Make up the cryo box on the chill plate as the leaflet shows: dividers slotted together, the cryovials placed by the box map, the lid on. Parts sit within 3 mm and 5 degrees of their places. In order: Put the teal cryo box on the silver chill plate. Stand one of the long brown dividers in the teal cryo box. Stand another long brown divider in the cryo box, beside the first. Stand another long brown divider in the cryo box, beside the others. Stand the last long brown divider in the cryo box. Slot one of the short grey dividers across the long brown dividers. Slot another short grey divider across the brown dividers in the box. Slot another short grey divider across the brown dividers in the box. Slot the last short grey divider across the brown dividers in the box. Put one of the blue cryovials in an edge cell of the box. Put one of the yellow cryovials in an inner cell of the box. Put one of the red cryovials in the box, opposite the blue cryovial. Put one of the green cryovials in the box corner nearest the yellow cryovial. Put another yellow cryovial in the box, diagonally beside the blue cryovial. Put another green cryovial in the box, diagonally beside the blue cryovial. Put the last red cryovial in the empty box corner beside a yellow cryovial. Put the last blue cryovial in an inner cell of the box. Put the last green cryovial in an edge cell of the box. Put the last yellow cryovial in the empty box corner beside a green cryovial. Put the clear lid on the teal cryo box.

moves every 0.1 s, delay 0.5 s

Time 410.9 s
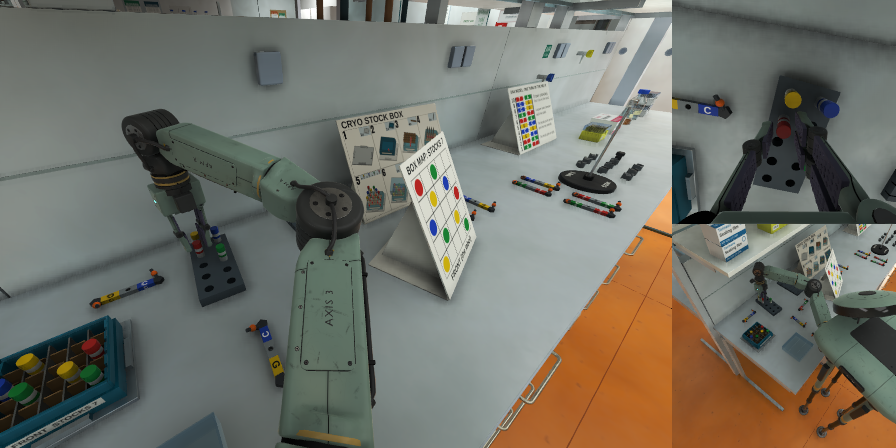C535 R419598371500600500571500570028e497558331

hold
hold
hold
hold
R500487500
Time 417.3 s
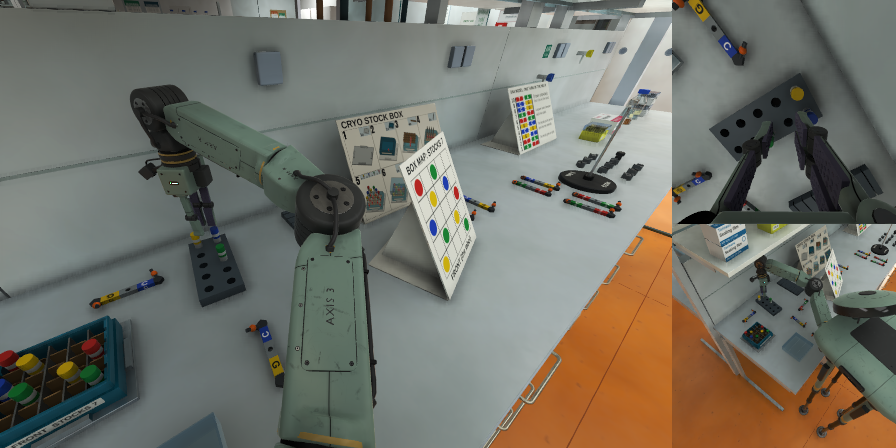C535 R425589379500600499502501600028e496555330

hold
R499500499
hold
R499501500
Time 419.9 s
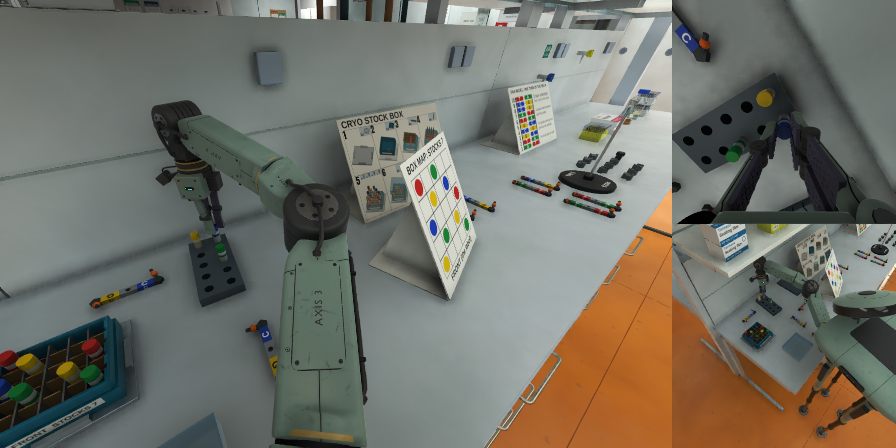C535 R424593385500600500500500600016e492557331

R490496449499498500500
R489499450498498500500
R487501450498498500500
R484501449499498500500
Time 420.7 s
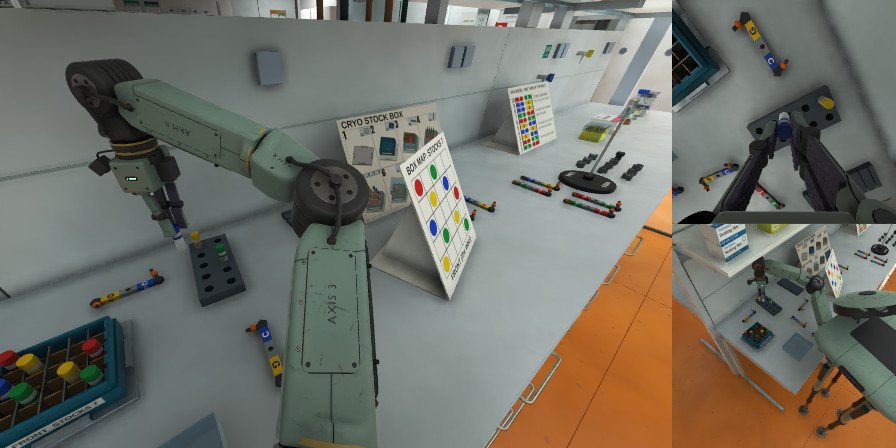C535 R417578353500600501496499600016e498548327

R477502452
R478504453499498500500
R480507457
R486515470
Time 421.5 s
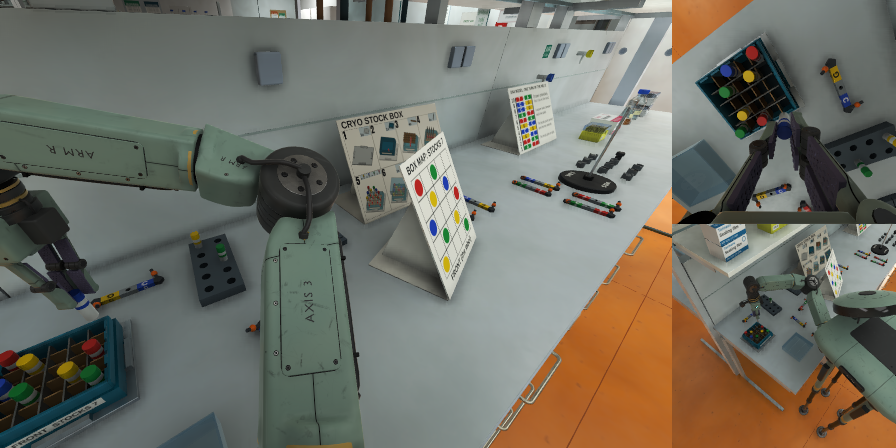C535 R399580312501600501491500600016e485543324

hold
hold
hold
R499504500
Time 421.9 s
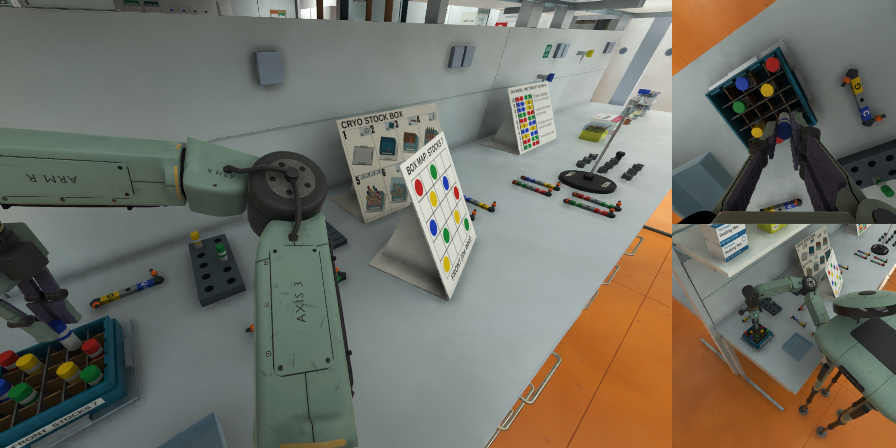C535 R398586308500600500490499599016e484545325

R499509500
R499516500
R499520501
R500517500
R500512500
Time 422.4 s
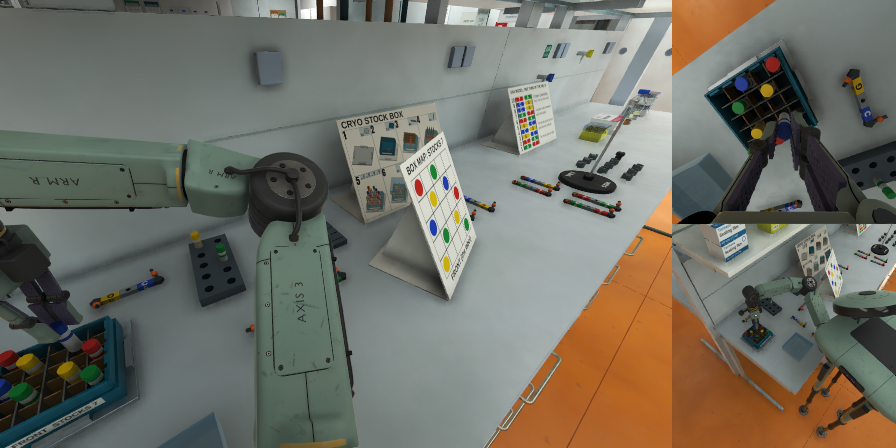C535 R397587308500600501490499599016e484546326

R500507500
R500504500500500500510
R500501500500500500508
hold
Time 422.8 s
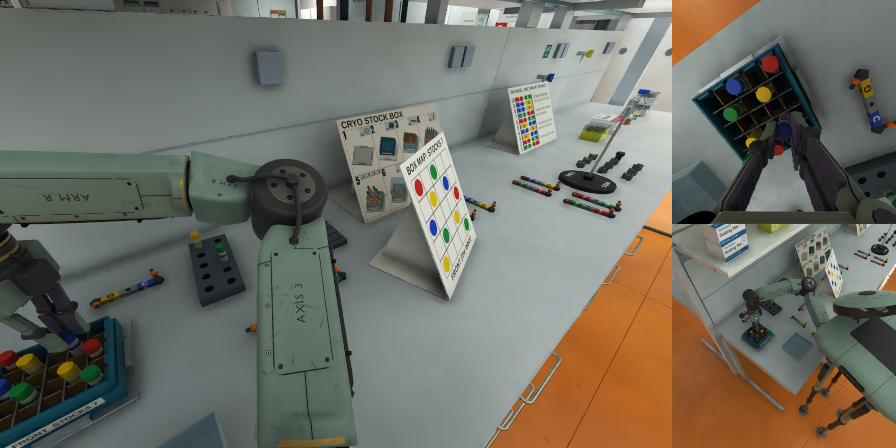C535 R397594308500600500490500599016e484549327

hold
hold
hold
R504487506499500500503
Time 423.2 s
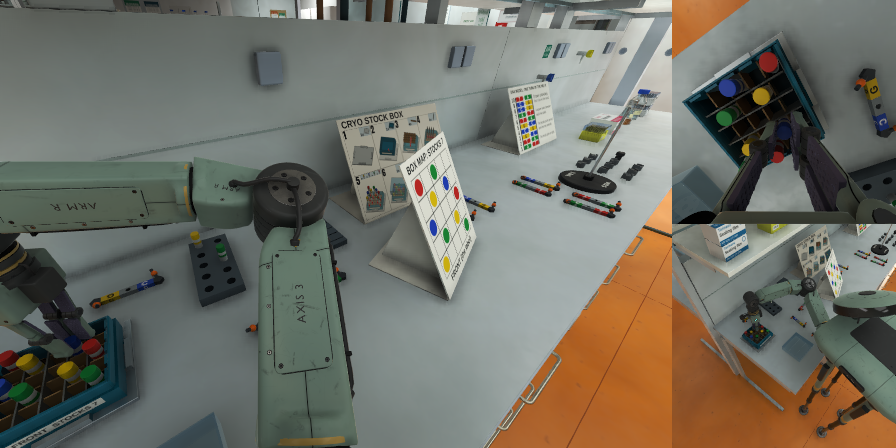C535 R397596308500600501490499599021e484550327

R509477514499499500500
R518479529500498500500
R525489541500497499500
R529496548500497499500
R530499548500496500500
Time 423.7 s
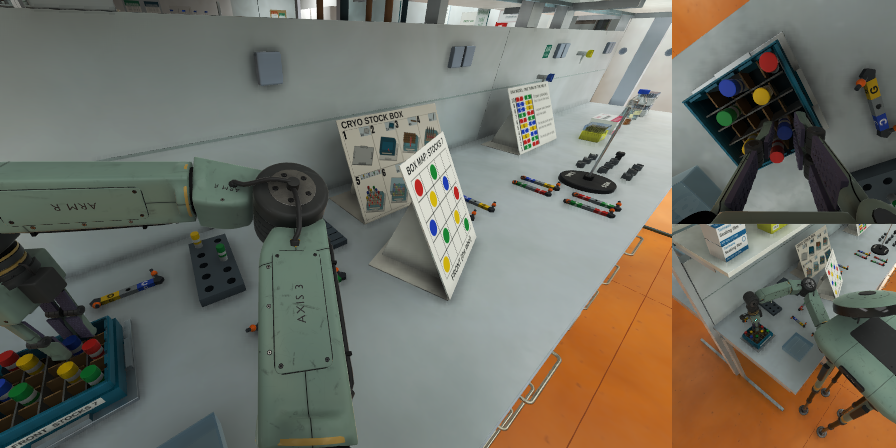C535 R398595309500600500490500599025e485549327

R530499548500496500500
R529500548500497500500
R529501547501497500500
R529500546501496499500
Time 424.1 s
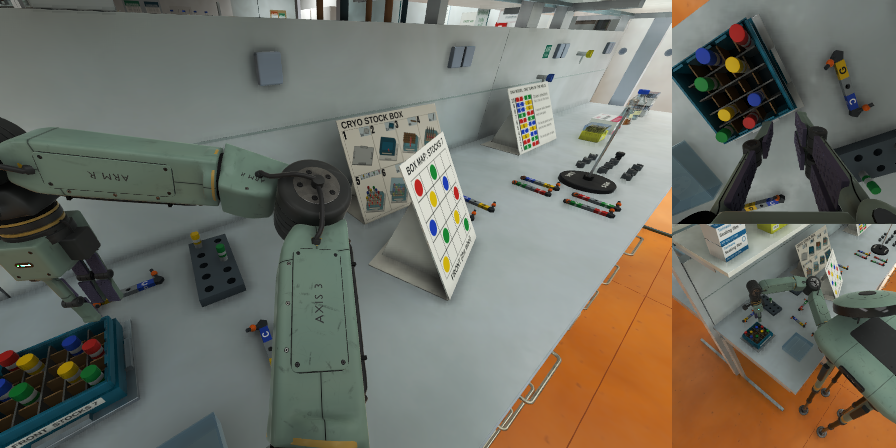C535 R407589325500600500486501599028e495549328

R529500548501496499500
R528503547501497500500
R523507537500498500500e510499498
R517509526501498500500e508495497
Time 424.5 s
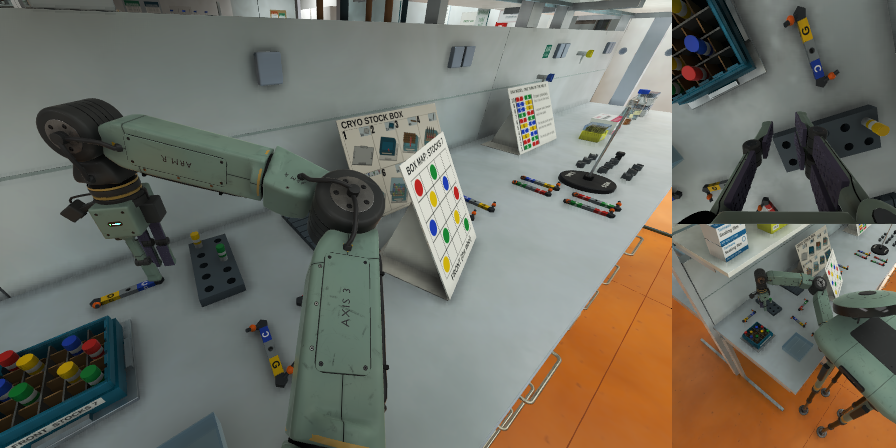C535 R420589345500600499481501598028e505553328

R508507514
R502505505
R500503500
hold
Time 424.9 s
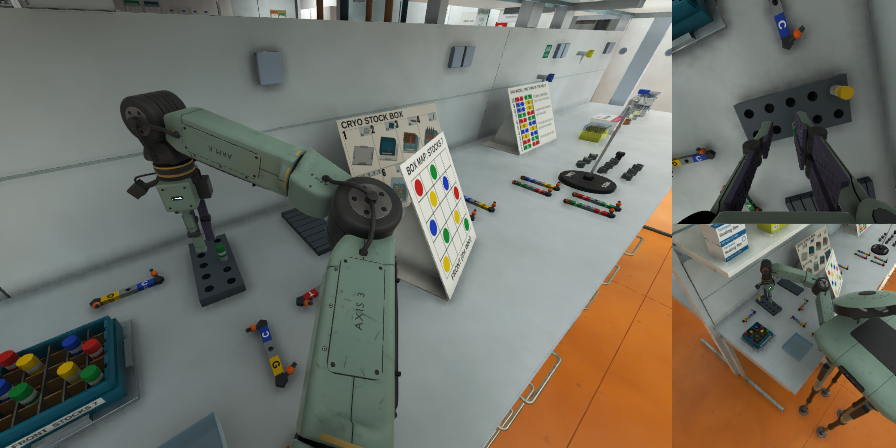C535 R432590364500600499476501597028e510555328

hold
hold
R499506500
R499513500
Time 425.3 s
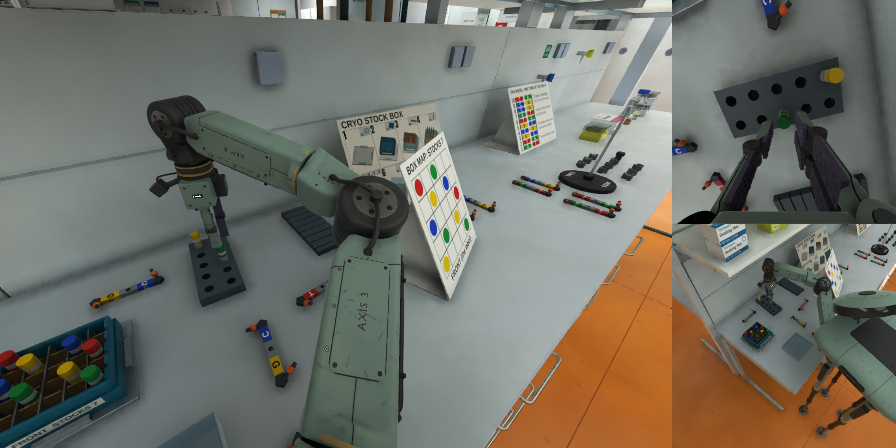C535 R434592368500600500475500597028e512555328

R500515500
R500512500
R500506500
hold
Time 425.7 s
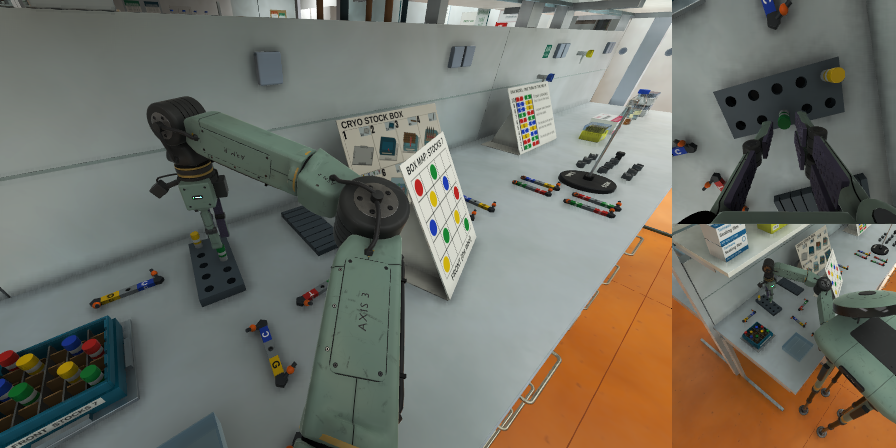C535 R434593368500600500475500597028e512555328

hold
R500500500500500500484
hold
hold
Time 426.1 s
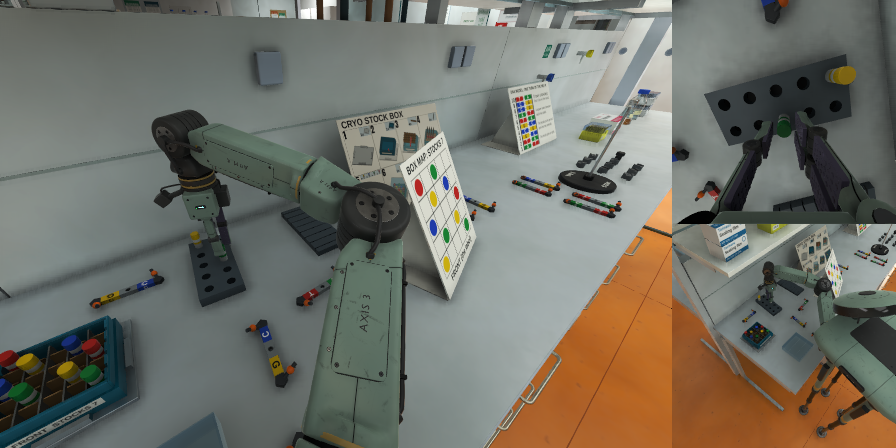C535 R434598368500600500475500597028e513557329

hold
hold
hold
R500500500500500500495
hold
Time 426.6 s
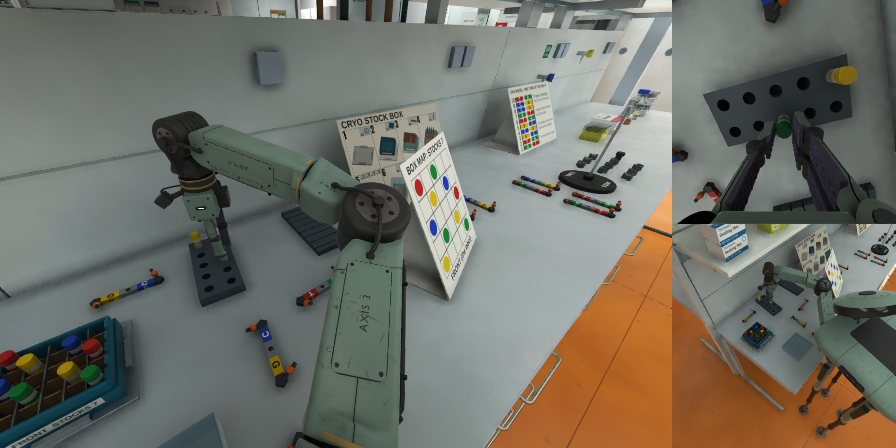C535 R434598368500600500475500597017e513557328

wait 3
R500488500
R499475499
R496463495500499500500
R491459489500498499500
R482466478500496499500
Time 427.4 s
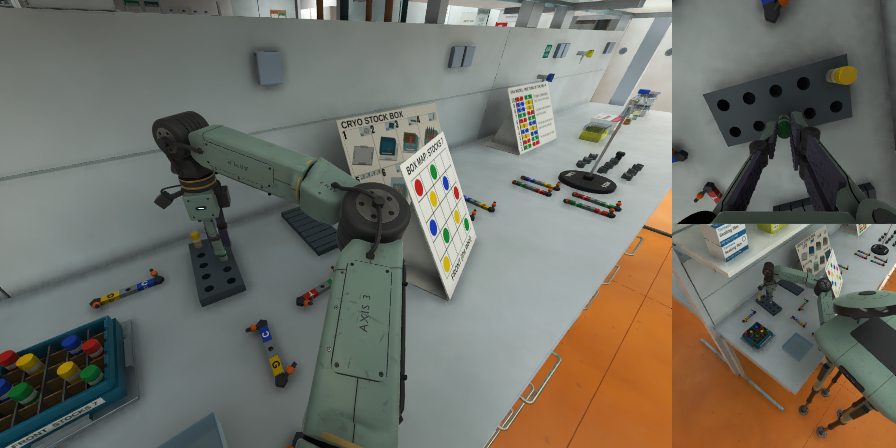C535 R434598368500600500475500597016e513557328

R473478465499493500500
R468490459499492500500
R467496458500492500500
R467499457500492500500
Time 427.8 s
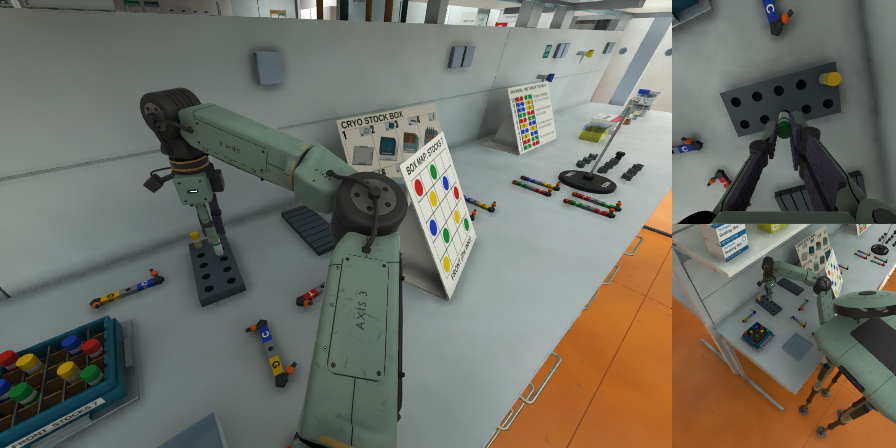C535 R432584365500600500474500596016e509551327

R468500457499492500500
R467500457499492500500
R467500458500493501500
R467501458500493501500
